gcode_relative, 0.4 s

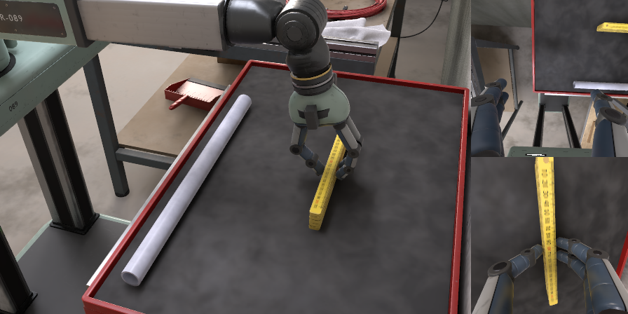R 737 -172 30, 23 0 -97, 97 0 23, 19, tips 0 -19 145, 12 17 146, -12 17 146. L 593 103 210, 0 0 -100, 0 -100 0, 126, tips 0 75 145, 12 -74 147, -12 -74 147. Camera 847 -836 578, -30 73 -62, 94 35 -5

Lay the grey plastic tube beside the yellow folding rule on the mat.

T1 G91 G1 X0.0 Y0.0 Z0.0 A0.0 B0.0 C0.0 S42.1
T1 M100 (thumb) 0.0 -8.4 0.1
T1 M100 (index) 0.0 9.8 0.1
T1 M100 (middle) 0.0 8.8 0.1
